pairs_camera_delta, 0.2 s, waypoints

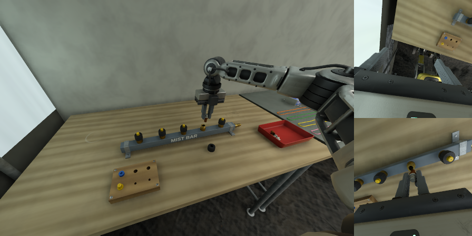R 133 -10 536, 0 82 58, 98 -10 15, 17. L -398 -37 129, 0 82 57, 94 -20 29, 110. Base. Head -20 34. Camera 416, 0 -82 -57

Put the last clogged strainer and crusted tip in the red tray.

R: position x=+36 y=-8 z=-8 rotation rx=+2.5 ry=+2.6 rz=+2.4 grip=-6 | L: position x=+0 y=+0 z=+0 | base forward=+0 left=+0 turn_left=+0.0
